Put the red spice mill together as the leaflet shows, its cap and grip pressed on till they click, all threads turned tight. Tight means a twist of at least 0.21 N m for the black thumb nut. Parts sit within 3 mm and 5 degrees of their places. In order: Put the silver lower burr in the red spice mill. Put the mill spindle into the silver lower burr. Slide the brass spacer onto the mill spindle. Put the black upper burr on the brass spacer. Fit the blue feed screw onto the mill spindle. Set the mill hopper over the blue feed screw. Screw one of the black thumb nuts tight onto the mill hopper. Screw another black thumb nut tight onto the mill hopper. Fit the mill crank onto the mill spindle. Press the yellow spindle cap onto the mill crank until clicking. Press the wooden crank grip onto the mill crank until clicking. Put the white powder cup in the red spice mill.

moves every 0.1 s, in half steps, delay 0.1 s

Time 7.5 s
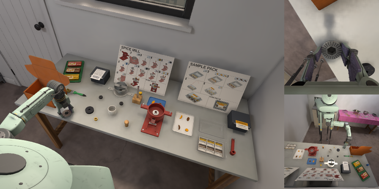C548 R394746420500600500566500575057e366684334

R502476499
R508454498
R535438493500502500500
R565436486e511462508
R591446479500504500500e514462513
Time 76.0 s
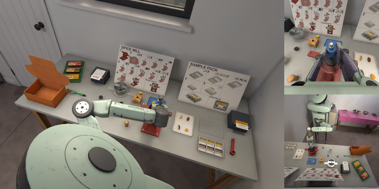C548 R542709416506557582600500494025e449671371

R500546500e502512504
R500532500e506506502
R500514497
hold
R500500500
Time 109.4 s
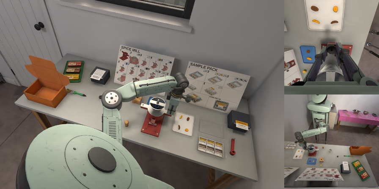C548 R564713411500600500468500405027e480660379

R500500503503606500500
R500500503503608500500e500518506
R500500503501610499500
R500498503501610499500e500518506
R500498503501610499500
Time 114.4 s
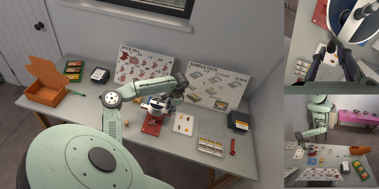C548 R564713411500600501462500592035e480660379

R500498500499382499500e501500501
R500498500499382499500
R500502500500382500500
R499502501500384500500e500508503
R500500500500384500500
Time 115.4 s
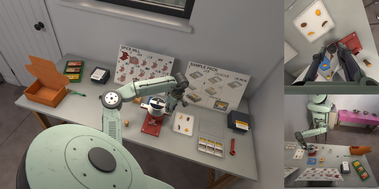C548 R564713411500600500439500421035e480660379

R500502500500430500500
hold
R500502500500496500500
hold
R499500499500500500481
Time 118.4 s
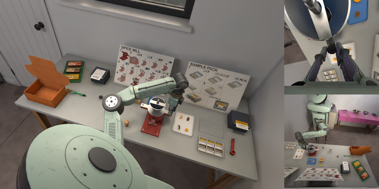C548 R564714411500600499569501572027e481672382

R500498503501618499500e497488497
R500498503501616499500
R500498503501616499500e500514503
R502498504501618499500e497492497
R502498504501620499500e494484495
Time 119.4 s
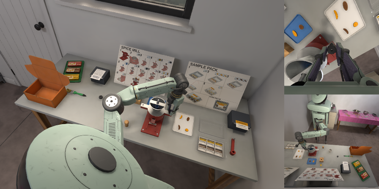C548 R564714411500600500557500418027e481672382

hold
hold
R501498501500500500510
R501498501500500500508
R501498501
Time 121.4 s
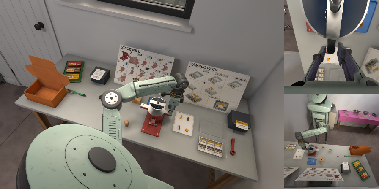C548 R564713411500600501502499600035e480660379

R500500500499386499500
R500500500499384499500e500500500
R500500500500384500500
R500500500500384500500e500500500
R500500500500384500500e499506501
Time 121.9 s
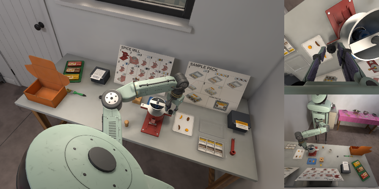C548 R564714411500600500415500553035e480660379

R500500500499382499500
R500500500499384499500
R500500500500384500500e500500500
R500500500500384500500
R500500500499384499500e500506503
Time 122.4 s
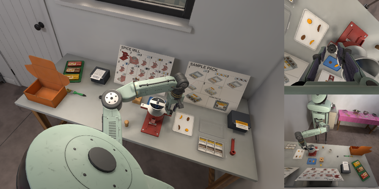C548 R564714411500600500412500453035e480660379

R500500500500382500500
R500500500500384500500
R500500500500410500500
R500500500499452499500
hold
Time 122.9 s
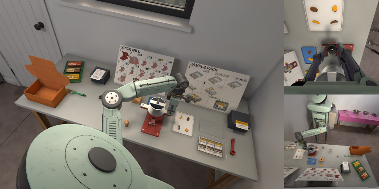C548 R564714411500600500476500403035e480659378

R500502500500498500500
hold
R500500500500500500481
hold
hold
hold
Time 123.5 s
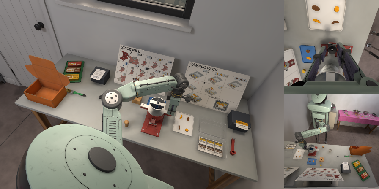C548 R564714411500600500477500403030e480659378

hold
hold
R500500503500526500500
R500500503501570501500
R500500503503604500500e499520507
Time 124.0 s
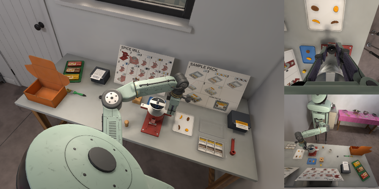C548 R564714411500600500471500404027e480660378

R500500503501616499500
R500500503501618499500e501522508
R500500503501618499500
R500500503501618499500e498520506
R500500503501618499500
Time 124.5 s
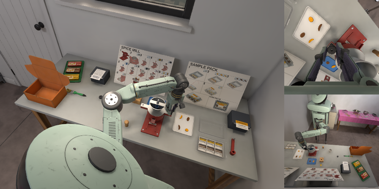C548 R564714411500600499402500482027e480667381

R500500503501618499500e500520506
R500500503501618499500
R500498503501618499500e497516503
R500498503501618499500
R502498504501618499500e500514503
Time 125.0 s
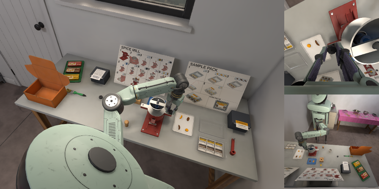C548 R564714411500600499435500576027e481672382

R502498504501616499500e500500500
R502498504501618499500e500486497
R502498504501620499500
R502498504501618499500e499508501
R502498504501616499500e499508501
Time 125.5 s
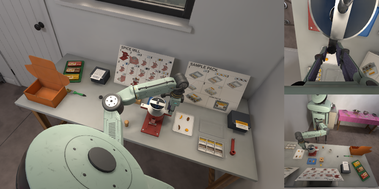C548 R564714411500600500533501594027e481672382

R502498504501618499500e500486497
R502498504501620499500e496488496
R502498504501620499500
R503498503501618499500e500514503
R503498503501620499500e500500500
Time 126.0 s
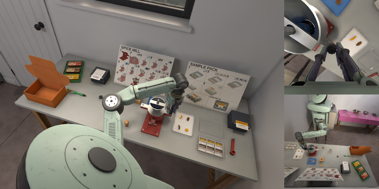C548 R564714411500600499598501518027e481672382

R503498503501618499500e496486496
R501498501501618499500e497492497
R501498501501616499500
R501498501501592499500e500512503
R501498501501548499500
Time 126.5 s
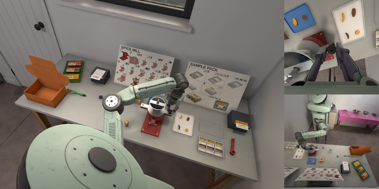C548 R564714411500600500566500425027e481673383

hold
hold
hold
R501498501500500500510
R501498501500500500508
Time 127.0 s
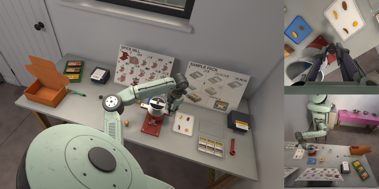C548 R564714411500600500556500417027e481673383

hold
hold
R500500500500474500500
R500500500500430500500e497490497
R500500500500396500500
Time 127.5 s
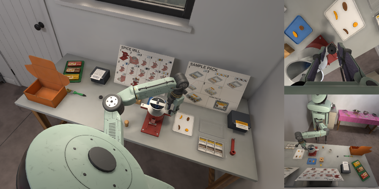C548 R564714411500600500566500425035e481672382

R500500500500386500500e493482493
R500500500499382499500
R500500500500382500500e495478493
R500498500500382500500
R500498500500384500500e497476492
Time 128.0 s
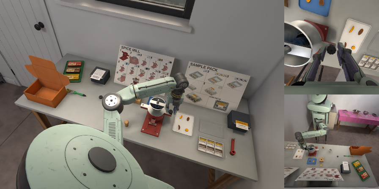C548 R564714411500600500598500517035e481667381

R500500500499382499500
R500500500500384500500e497476492
R500500500500384500500
R500500500500382500500e496472489
R499502499499386499500
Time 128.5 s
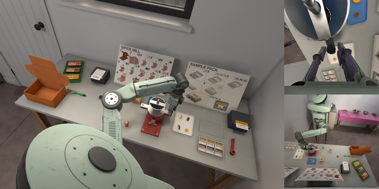C548 R564714411500600500533500594035e480661379

R500498500500384500500e500494497
R500498500500384500500
R500500500500384500500e500502500
R499502501499384499500e497508503
R500500500499382499500
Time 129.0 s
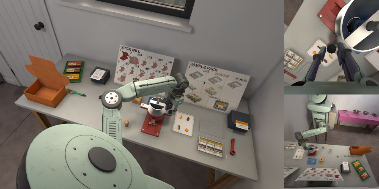C548 R564714411500600500436500577035e480661379

R500500500500382500500
R500500500500384500500e500502500
R500500500500382500500
R500500500499384499500e500506503
R500500500500386500500
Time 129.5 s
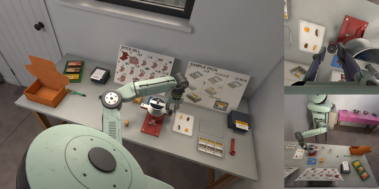C548 R564714411500600500402500482035e480660379

R500500500500384500500
R500500500500406500500
R500500500500452500500
hold
hold
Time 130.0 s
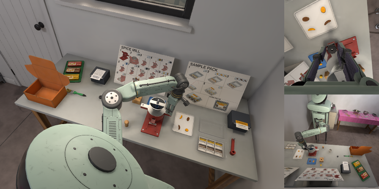C548 R564714411500600500439500421035e480659378

R500500500500500500481
hold
hold
hold
hold
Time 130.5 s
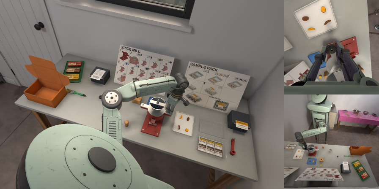C548 R564714411500600500439500421027e480659378

hold
R501500501500506500500
R501500501500544500500
R501500501500586500500e499520507
R501500501500608500500
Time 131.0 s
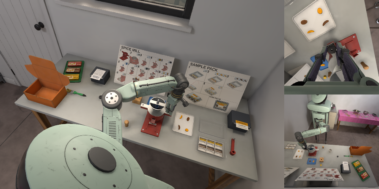C548 R564714411500600500418500442027e480661379

R501500501500612500500e499524507
R500500500500612500500
R500500500500614500500e500518506
R500500500500612500500
R499500501500610500500e500520506
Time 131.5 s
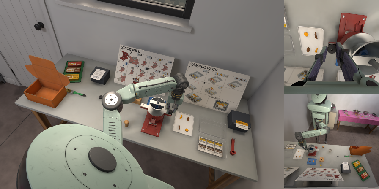C548 R564714411500600500408500539027e480667381

R499500501500610500500
R499500501500612500500e502516504
R499500501500610500500
R500500503500614500500e502516504
R500500503501612499500
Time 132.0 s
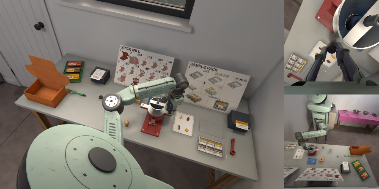C548 R564714411500600500483500599027e481672382

R499500504501610499500e499504501
R499500504503614500500e498482496
R499500504503614500500
R499500504503612500500e501502501
R500500506503608500500
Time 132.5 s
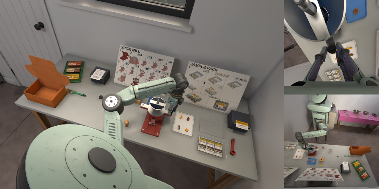C548 R564714411500600499574500568027e481672382

R500500506503596500500e501504501
R502500504503584500500e498484496
R502500504501574499500e497480495
R502500504501574499500
R501500501501574499500
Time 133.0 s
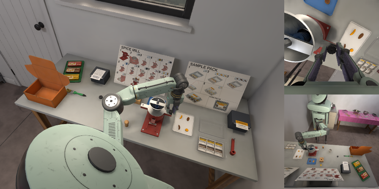C548 R564714411500600500600500499027e481671382

R500500500501570499500e500508503
R500500500500546500500
hold
hold
hold
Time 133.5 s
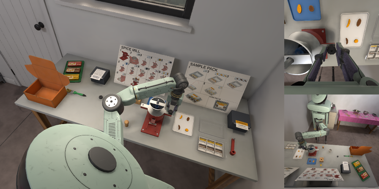C548 R564714411500600500595500467027e481672382

R500500500500520500500
R500500500500538500500
R500500500500546500500
R499500499500544500500e500500500
R499500499500526500500
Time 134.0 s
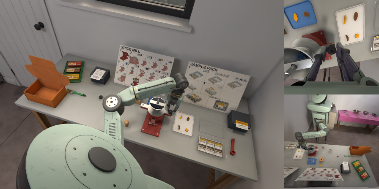C548 R564714411500600500582500442027e481674383

R500500500500510500500
hold
hold
R501500501501518501500
R501500501503536500500
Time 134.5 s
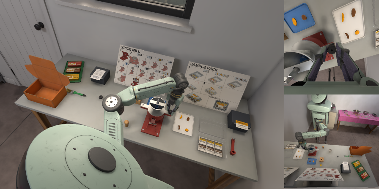C548 R564714411500600500577500436027e481673383

R501500501501544499500
R500500500499542499500
R499500501500528500500
R499500501500512500500
hold
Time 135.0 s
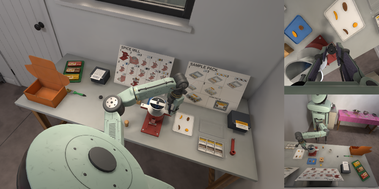C548 R564714411500600500557500418027e481675383

hold
R499500501500502500510
R499500501500502500509
hold
hold
hold
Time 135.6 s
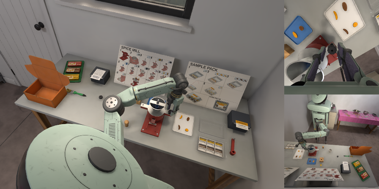C548 R564714412501600500556500417036e481675383

hold
R500478500e503480497
R500452500
R497428503500496500500
R492422509500490500511
R484432518500478500500e506460490
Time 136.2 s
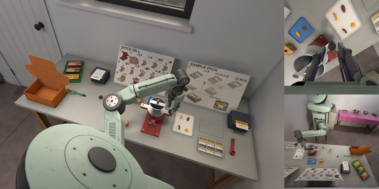C548 R564705412501600500557500418036e482670382

R476448527500466500500e499464489
R471462533500462500500
R472468534500462500500
R471474533500460500500
R468478530501460501500
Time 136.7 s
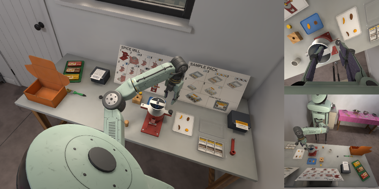C548 R557691419501600500580499440047e482662380

R465486528501460501500e487484494
R463490526500460500500e484486494
R465492525500462500500e484490494
R462494525500462500500
R460496524500460500500
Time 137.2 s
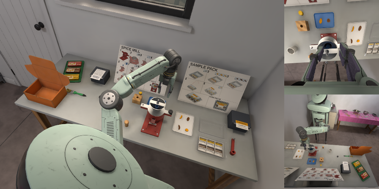C548 R548688426500600500596500472047e478659378

R460498524500462500500
R460500524500460500500
R462502522500462500500e481494494
R460504521500462500500e481492494
R458502524500460500500
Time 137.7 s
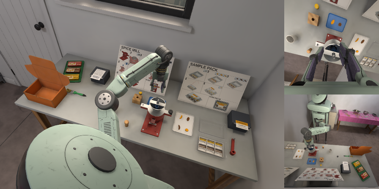C548 R539688432501600500600499503047e474659377

R459504522500460500500
R457506521499460501500
R457506521499460501500
R457506521501460501500
R457506521501462501500e483494493
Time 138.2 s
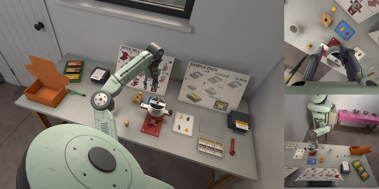C548 R527689438500600500591500542047e469659376

R460504521500462500500
R459504522500460500500
R457506521500460500500
R457506521500460500500
R460504521500462500500
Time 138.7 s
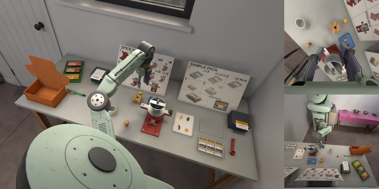C548 R516690443500600500570500571047e465659375

R460504521500462500500e491496495
R457506521500460500500e491494495
R457504521501462501500
R459504522501462501500
R459506522500460500500
